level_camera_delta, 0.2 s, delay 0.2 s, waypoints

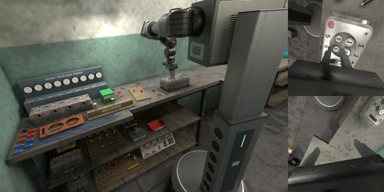R 574 238 1226, 0 100 0, -97 0 25, 110. L 219 432 1176, 10 98 -18, -47 21 86, 27. Base. Camera 1341, -3 45 89, 100 6 0

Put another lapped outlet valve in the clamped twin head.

R500500500500498500500 L472483487499500501505 B500500500
